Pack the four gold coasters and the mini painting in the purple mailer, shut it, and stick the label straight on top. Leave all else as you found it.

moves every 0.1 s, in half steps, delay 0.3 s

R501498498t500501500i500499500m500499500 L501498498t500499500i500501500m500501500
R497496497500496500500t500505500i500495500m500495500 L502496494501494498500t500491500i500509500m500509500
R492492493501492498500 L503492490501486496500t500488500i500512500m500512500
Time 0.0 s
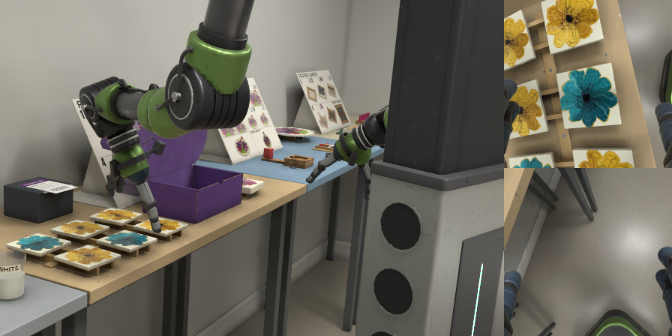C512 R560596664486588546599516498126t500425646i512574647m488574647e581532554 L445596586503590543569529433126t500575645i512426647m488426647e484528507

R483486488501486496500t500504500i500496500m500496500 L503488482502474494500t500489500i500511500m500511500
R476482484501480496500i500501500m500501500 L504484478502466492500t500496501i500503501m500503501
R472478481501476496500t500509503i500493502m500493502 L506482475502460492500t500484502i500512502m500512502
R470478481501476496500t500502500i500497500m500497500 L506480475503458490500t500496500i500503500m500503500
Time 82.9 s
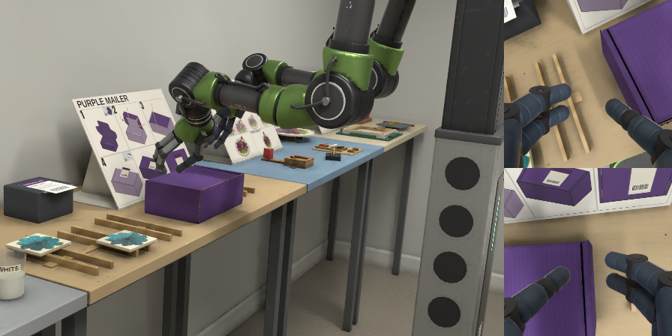C512 R476583710460591510540507591033t500474645i512525646m488525647e576529671 L457585635453583530578523558033t500525645i512476647m488475647e542532561

R502498499 L456508475481522534500
L452510480481522534500
L446512487481524534500
L443514493481524534500
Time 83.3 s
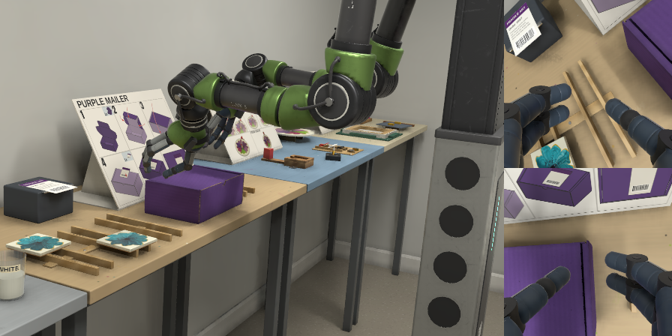C512 R475583710460591510540507591033t500474645i512525646m488525647e576529671 L451585629443577528579543544033t500525645i512476647m488475647e543532560

L438516497481524534500
L437518500480524535500
L437518500480524535500
L436518501481524534500
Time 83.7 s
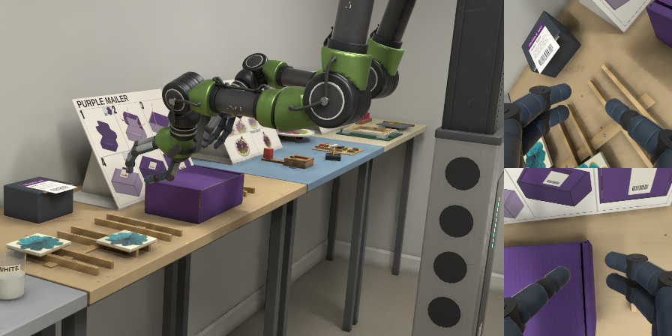C512 R476583710460591510540507591033t500474645i512525646m488525647e576529671 L440588627431566530572564525033t500525645i512476647m488475647e541532562

L437518500481522534500
L436518501481522534500
L435520499481524534500
L436518501481524534500
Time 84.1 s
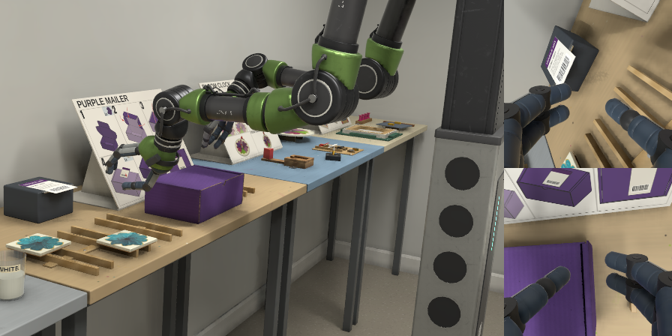C512 R476583710460591510540507591033t500474645i512525646m488525647e576529671 L429591627423555533560580507033t500525645i512476647m488475647e536531564

L444516499484520530500
L455512500488516524500
L473506500492510515500
L488502499
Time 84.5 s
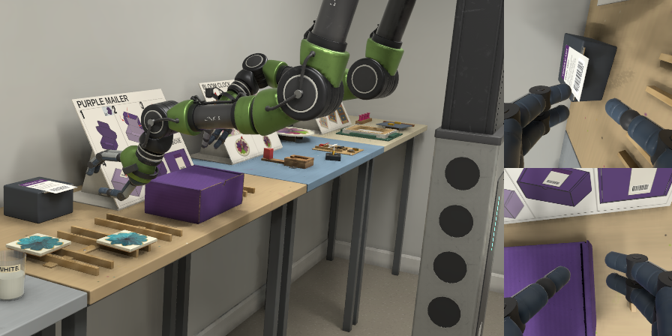C512 R476583710460591510540507591033t500474645i512525646m488525647e576529671 L417594627418543539542590490033t500525645i512476647m488475647e529530568

hold
hold
hold
hold
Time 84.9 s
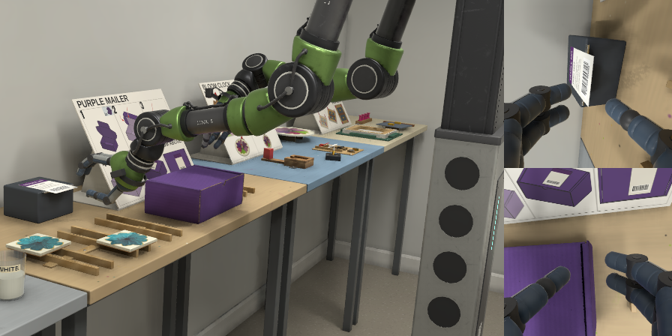C512 R476583710460591510540507591033t500474645i512525646m488525647e576529671 L412595627417537542533593483033t500525645i512476647m488475647e525529570

hold
R502500499
L503498501
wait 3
L486506507
L467514514
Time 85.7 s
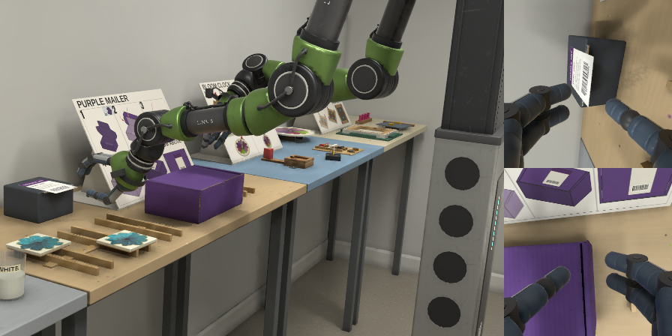C512 R476583710460591510540507591033t500474645i512525646m488525647e576529671 L412595628417537542534593483033t500525645i512476647m488475647e525529570

L449520523
R500500500 L443524529
L446522527
L455518522
L468512516
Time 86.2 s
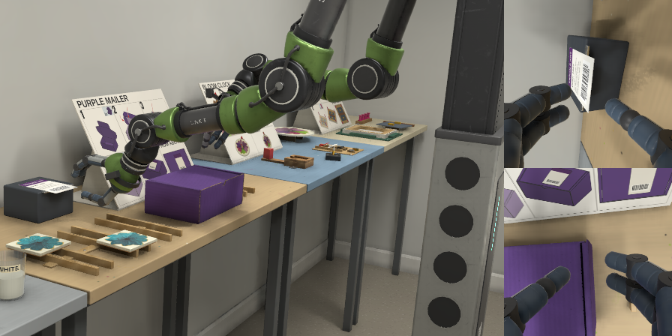C512 R476583710460591510540507591033t500474645i512525646m488525647e576529671 L409597629417537542533593483033t500525645i512476647m488475647e519527573

L477508512
L487504506
hold
R502498499
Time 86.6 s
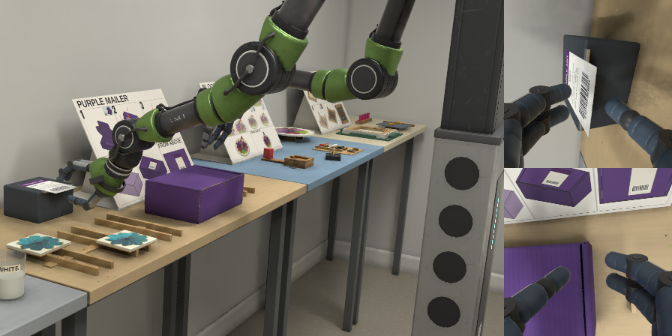C512 R475583710460591510540507591033t500474645i512525646m488525647e576529671 L398602634417537542533593483033t500525645i512476647m488475647e506520579

hold
hold
hold
hold
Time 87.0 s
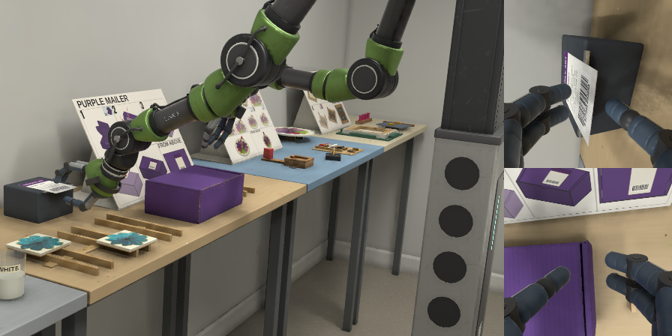C512 R476583710460591510540507591033t500474645i512525646m488525647e576529671 L397602635417537542534593483033t500525645i512476647m488475647e502518581

L504496498
hold
L504496498
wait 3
Lt500495500i500506499m500505500
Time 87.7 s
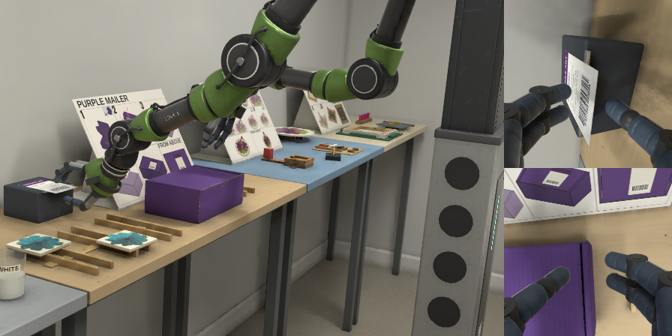C512 R476583710460591510540507591033t500474645i512525646m488525647e576529671 L397602635417538542534593483033t500525645i512476647m488475647e502518581

hold
Li500506500m500505500
Lt500495500i500505500m500505500
Lt500495500i500504500m500505500
Li500505500m500505500
Lt500495500i500505500m500505500
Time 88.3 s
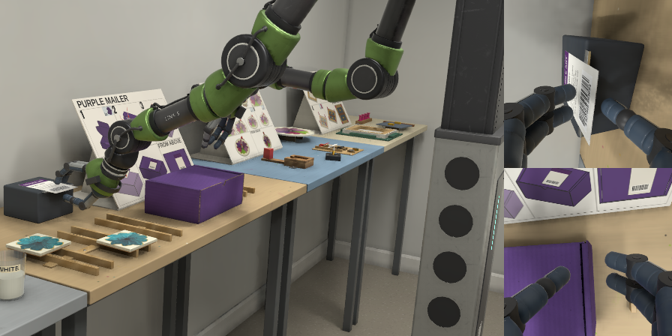C512 R476583710460591510540507591033t500474645i512525646m488525647e576529671 L397602635417538542534593483024t500521645i512481646m488479647e502518581

Lt500495500i500505500m500505500
Li500505500m500505500
Lt500495500i500505500m500505500
Lt500495500i500505500m500505500
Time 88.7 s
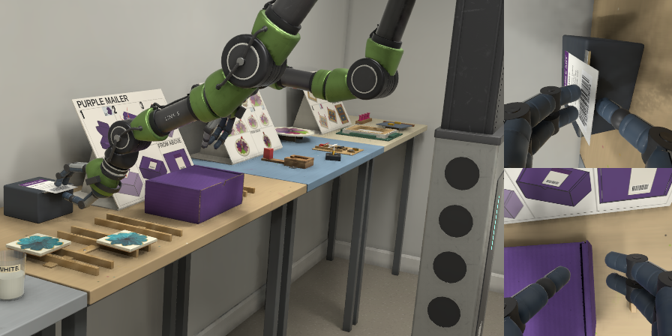C512 R476583710460591510540507591033t500474645i512525646m488525647e576529671 L397602635417537542534593483015t500517645i512485647m488484647e502518581

Lt500495500i500505500m500505500
Lt500495500i500505500m500505500
Lt500498499i500502499m500502499
Lt500493496i500506497m500505497
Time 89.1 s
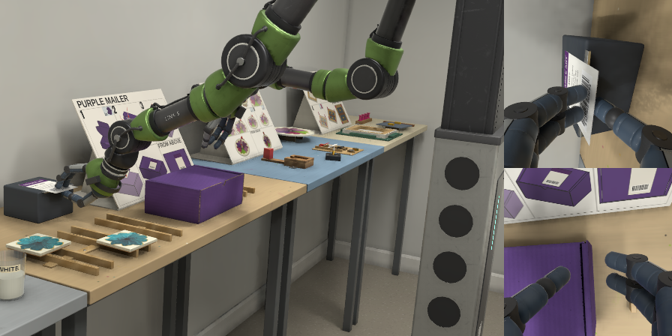C512 R476583710460591510540507591033t500474645i512525646m488525647e576529671 L397602635417537542534593483002t500510645i512491647m488490647e502518581

Lt500489494i500509495m500508496
L502496499t500488494i500510495m500509496
L502492499i500511495m500509496
L500486500
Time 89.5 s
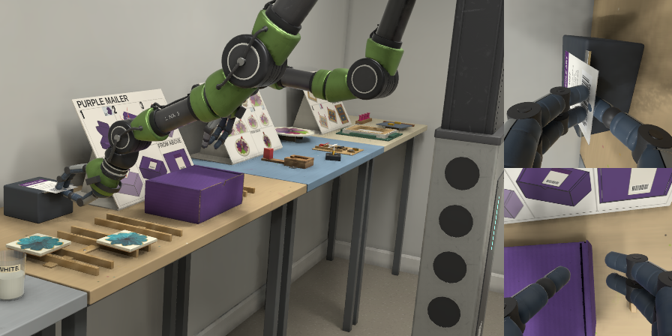C512 R476583710460591510540507591033t500474645i512525646m488525647e576529671 L397602635417537542533593483000t500508645i512492647m488492647e502518581

L500482500
L500476500
L504468498
L516452492
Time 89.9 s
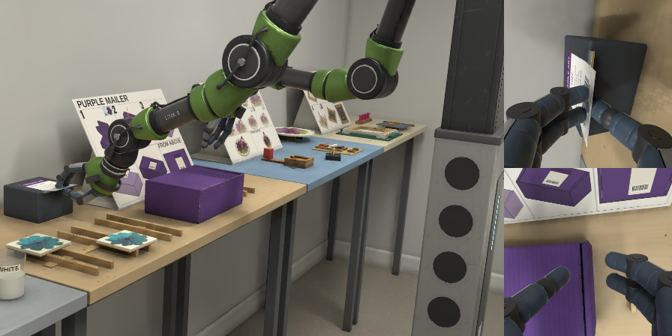C512 R476583710460591510540507591033t500474645i512525646m488525647e576529671 L396601635417537542533593483000t500507644i512493646m488493646e503518581

L536434482
L557420476
L572414479
L586424497
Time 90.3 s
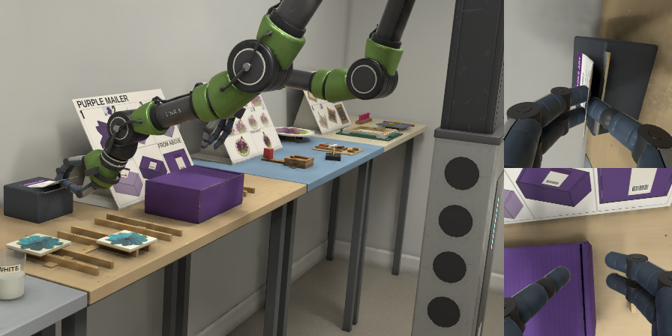C512 R475583710460591510540507591033t500474645i512525646m488525647e576529671 L397596635417538541534593483000t500506644i512494646m488493646e507521579

L599446524
L608468551
L613484569
L615492577
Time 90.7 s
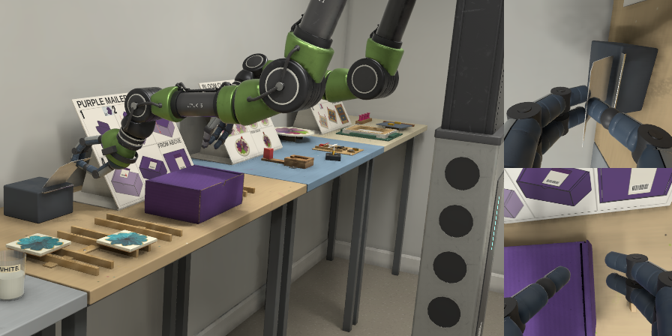C512 R476583710460591510540507591033t500474645i512525646m488525647e576529671 L408583632417538542534592483000t500506644i512494646m488493646e523528571

L616496576
L616498576
L616498576500500500500
L615496577
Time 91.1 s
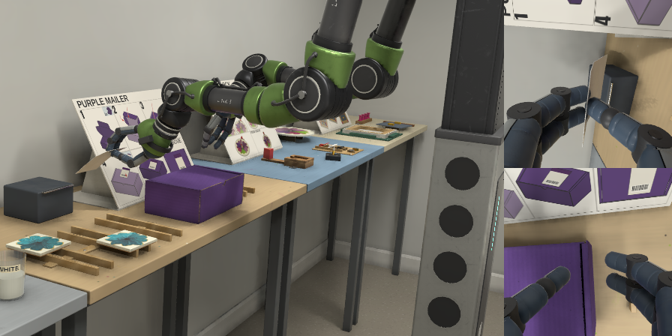C512 R476583710460591510540507591033t500474645i512525646m488525647e576529671 L427579643417538541534593483000t500506644i512494646m488493646e534531569

L615498577t500492496m500509496
L616498578
L616498578
L607498571
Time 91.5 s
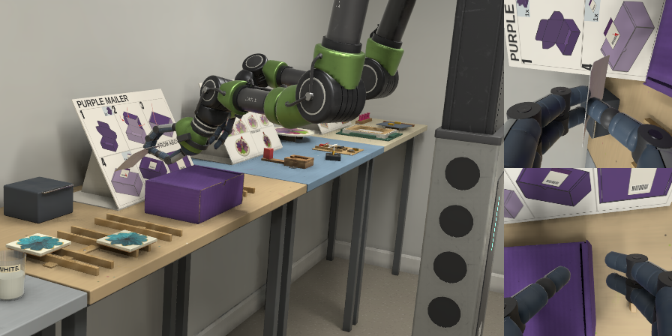C512 R476583710460591510540507591033t500474645i512525646m488525647e576529671 L446579657417538541534593483000t500506644i512494646m488493646e539531568

L591498561502500499500
L566498543
L539498523
L515498508500500500500
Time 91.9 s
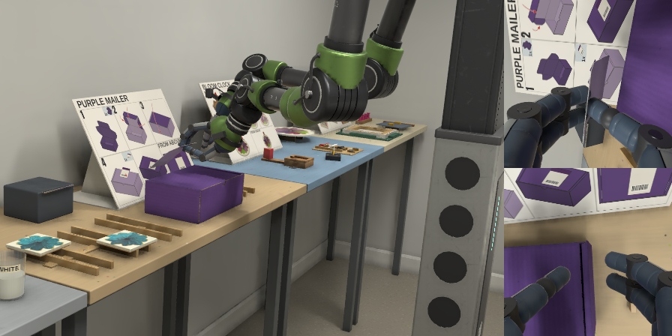C512 R476583710460591510540507591033t500474645i512525646m488525647e576529671 L466579670417538541534593483000t500506644i512494646m488493646e540531572

hold
hold
hold
hold
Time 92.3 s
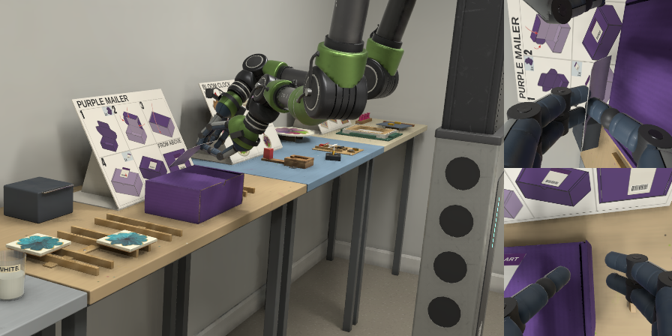C512 R476583711460591510540508591033t500474645i512525646m488525647e576529671 L474578676417538540534593484000t500506644i512494646m488493646e541531575

hold
L501500497
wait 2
Rt500497500i500503500m500503500 L499512498
R500500496499500498500 L499526498
R493504477498498492500i500503500m500503500 L505540497498498496500
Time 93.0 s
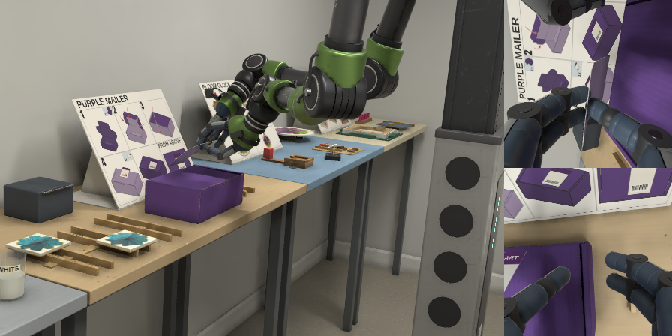C512 R476583710460591510540508591033t500474645i512525646m488525647e576529671 L474578676417538540534593484000t500506644i512494646m488493646e541531575

R483508457498492483500 L513546494496498491500
R471514429496488475500 L520548490493498486500
R463518413495484467500 L522544487490500480500
R459522400495482462500 L522540487487500475500
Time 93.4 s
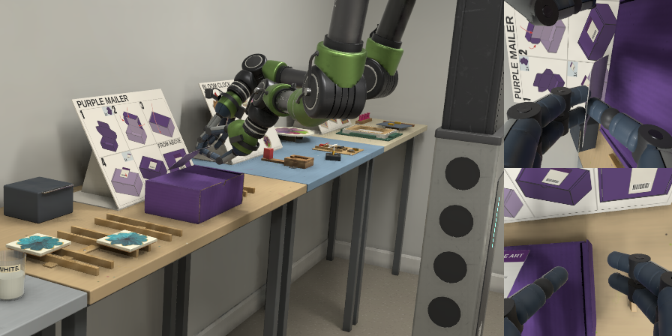C512 R475583710461592510540507591039t500472645i512527646m488527647e575529671 L474582676417538540534592483000t500506644i512494646m488493646e541530576

R458524398496482462500 L519536488487500473500
R465528403495482464500 L513530491489500474500t500492497i500511495
R476532416495484469500 L510522493491500478500
R493536441496490479500
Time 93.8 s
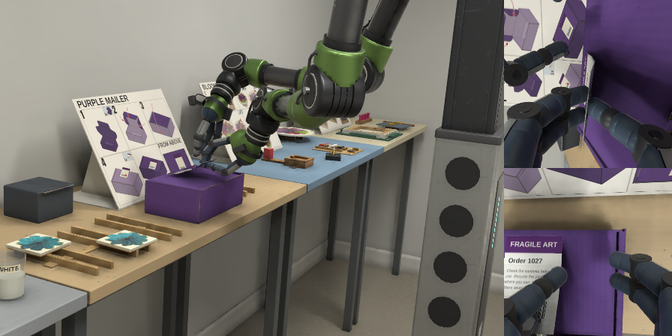C512 R470587696477597505533503594040t500471645i512528646m488528647e566527672 L477591675421549537544587479000t500506644i512494646m488493646e540530577

R509538464
R512532483 L505500497
R512522492
R504510496
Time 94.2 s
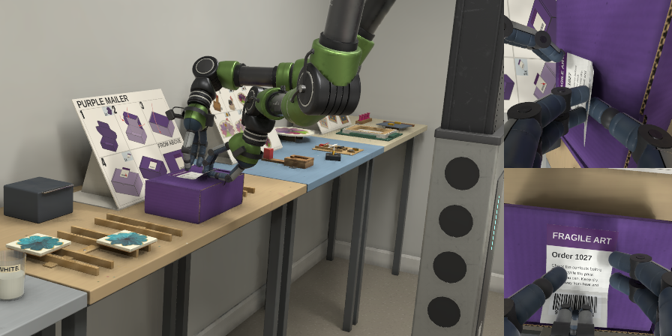C512 R465593682496600502524499597040t500471645i512528646m488528647e554522671 L479595674428561534555579474000t500507644i512494646m488493646e539529580

hold
Rt500499500
R504508498
hold
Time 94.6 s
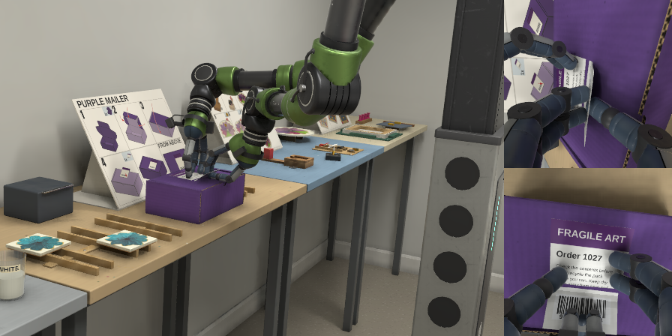C512 R467596680497600502524499597039t500472645i512528646m488528646e553522671 L479596674429561534555579474000t500507645i512494646m488494646e538529580

Rt500498501
L502496499501500502500t500496498i500505497m500504498
Ri500500501 L501496497503500505500t500499500i500501500m500501500
L499494498506500513500t500502500i500498500m500498500
L496494500509500518500t500503500i500497500m500497500
Rt500498501 L494492501511500521500t500504500i500496500m500496500
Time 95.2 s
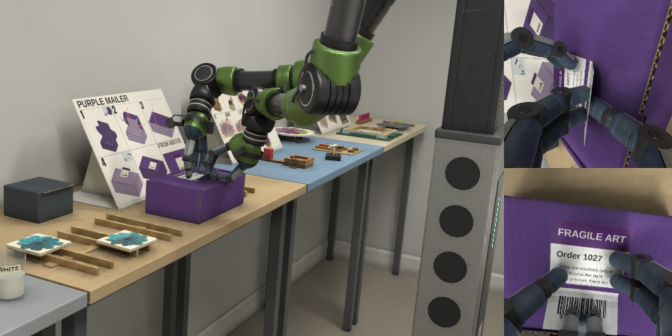C512 R467596680497600502524499597039t500472645i512528646m488528646e553522671 L479596674428561534555579474000t500507645i512494646m488494646e538529580

L490490503513500525500t500509500i500491500m500492500
L488490504513500525500t500514500i500489500m500489500
Rt500497501 L487490505512500523500t500515500
L487492505509500518500t500514501
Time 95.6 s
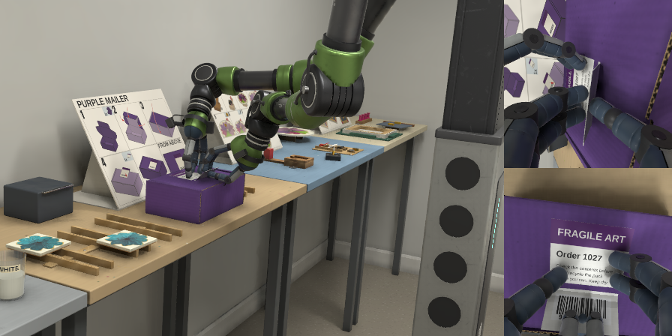C512 R467596680497600502524499597039t500472645i512528647m488528646e553522671 L478594674422551537547586478002t500510645i512491646m488490646e540530578

L485494505t500512502m500497501
L483498506
Rm500499501 L481500507502500504500i500499500
L487500505t500508503
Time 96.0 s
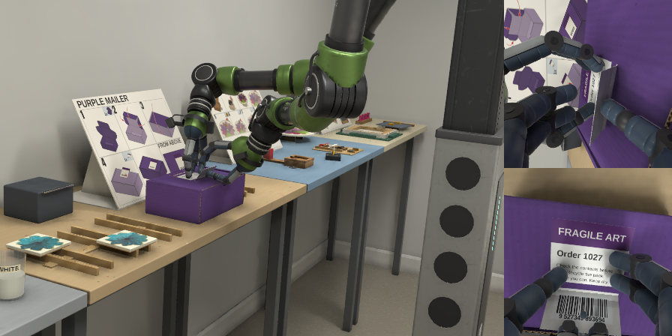C512 R467596680496600502524499597040t500472646i512528647m488528647e553522671 L477592675417539539536592484023t500521644i512481646m488481646e541530576

Rt500497500 L490496503
Rt500497500 L492492502t500507503
L494488501
L501486497t500504502
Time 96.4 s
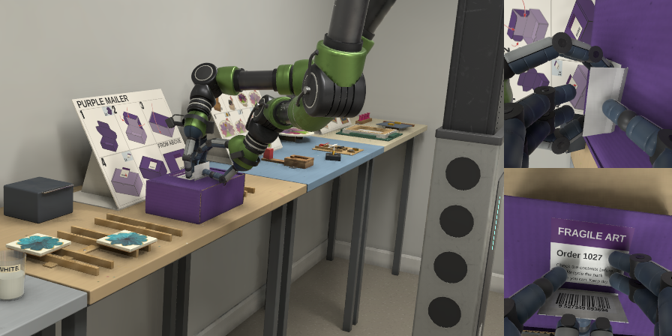C512 R467596680497600502524499597040t500471646i512528647m488528647e553522671 L474591676416538540534593485026t500523644i512480646m488480647e540530577

Ri500501500 L512488492t500501501
Rm500501500 L521492487t500498500
L529496483t500496499
L526498485t500494499
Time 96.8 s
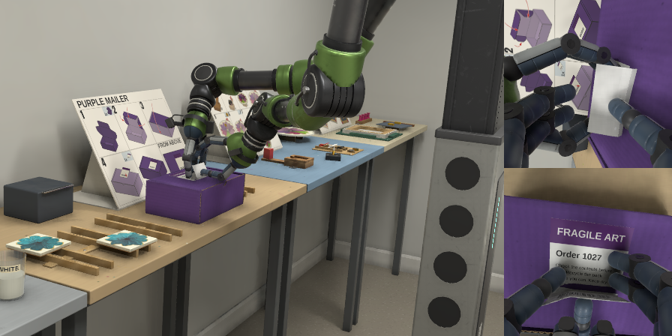C512 R467596680497600502524499597040t500470645i512527647m488527647e553522671 L474589676416538540534593485032t500529647i512480646m488480647e540530578

Ri500501500 L517496489t500491498
Rt500499501 Lt500488497
Rm500501501 Lt500486497
Lt500485496
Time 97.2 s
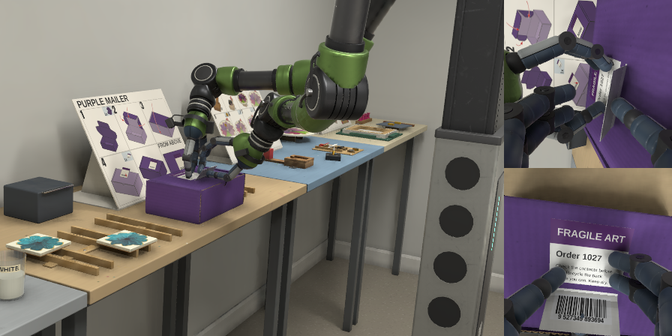C512 R467596680497600501524499597040t500470645i512527646m488527646e553522671 L477589674416537540534593484035t500532648i512480646m488480647e542531574

Lt500485495
Rm500502501 Lt500484495
L501496497t500484495
Rt500500501i500501501 L499496498t500484495
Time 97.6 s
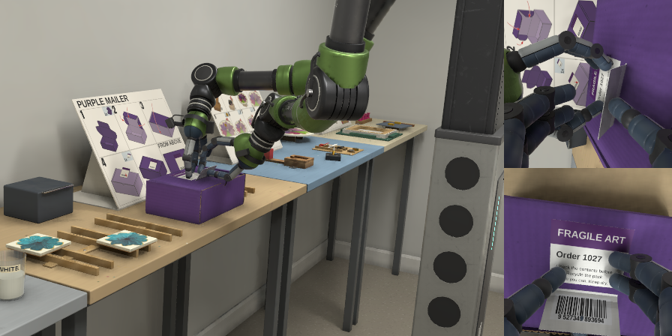C512 R467596680497600501524500597040t500470646i512528646m488528646e553522671 L478589674416537540534593485031t500528648i512480646m488480647e542531574

L496494500t500484494
Rt500500501 L494492501
Rt500499500 L492490502
Rt500500499i500501500 L491488504t500487495
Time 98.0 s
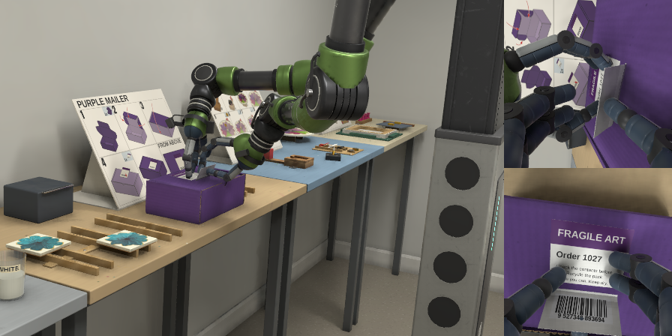C512 R467596679497600501524500597040t500470646i512528647m488528647e553522671 L477589674416537540534593484026t500523646i512480646m488480647e542531574

L489488505
L487488506
L486492507
L486494507t500491497
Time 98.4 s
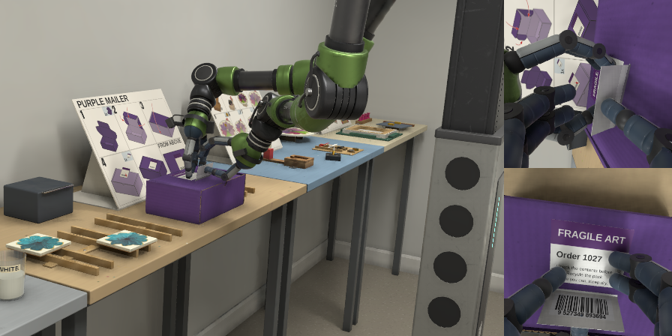C512 R467596680497600501524500597040t500470646i512528647m488527647e553522671 L476589675416538540534593484024t500521645i512480646m488480647e541531575

Rm500502501 L488504504t500506503
L489504505t500510504
Rt500501501 L493498504t500509503
L495492503
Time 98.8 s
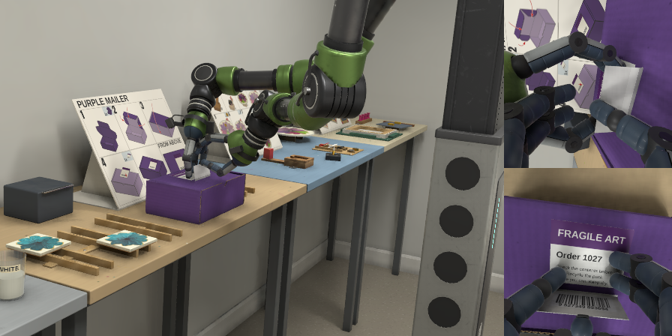C512 R467596679497600502524499597041t500470645i512528646m488528646e553522671 L474588676416537540534593485013t500510641i512480646m488480647e540530576

L496486500
L497484499
L508486494
L521490489
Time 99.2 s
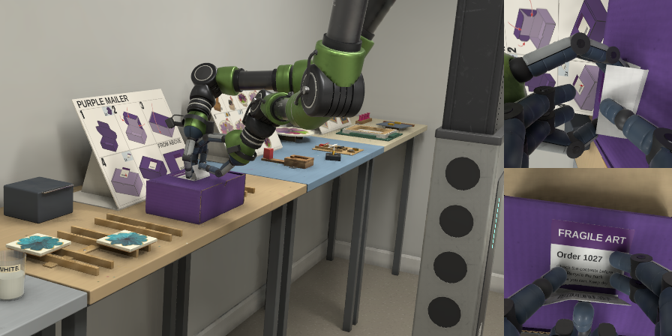C512 R467596679497600502524499597040t500471646i512529647m488528647e553522671 L472587677416537540534593485023t500520645i512480646m488480647e540530578

L534494483
L540498478
Ri500500501 L531500482
hold
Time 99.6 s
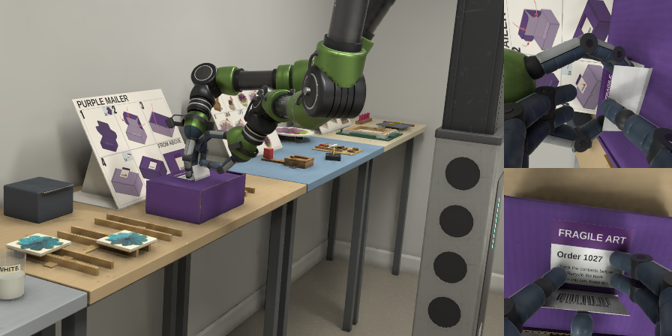C512 R467596679497600501524500597040t500471646i512529647m488528647e553522671 L474585676416537540534593485023t500521645i512481646m488480647e540530576

hold
hold
hold
hold
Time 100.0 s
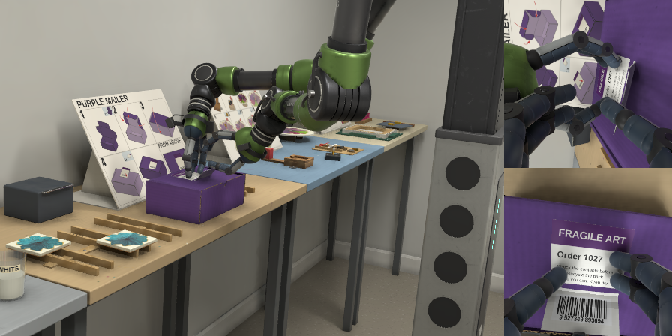C512 R467596679497600501524499597040t500471646i512528647m488528647e553522671 L479585673416537540534593485023t500521645i512480646m488480647e542531572

Ri500499500
L501500502
Rt500500499m500501500
hold
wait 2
